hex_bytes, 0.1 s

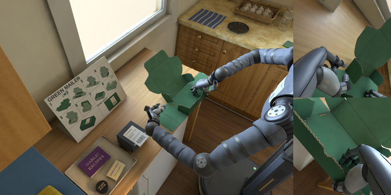R 341 1047 916, 11 99 -4, -92 12 38, 52, tips 15 13 125, 21 77 125, 4 83 124, -12 77 122, -27 78 110. L 84 984 781, 68 14 72, 67 -53 -52, 15, tips 21 -32 112, 20 -73 129, 5 -52 95, -10 -40 66, -23 -39 59. Base. Camera 1957, 0 76 65, 100 0 0

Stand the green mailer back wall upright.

8008008008008008007778008008008008008008008008008008008008008008008008008008008008008548028498188067CC7FD8037CF823800800800800800800800800800
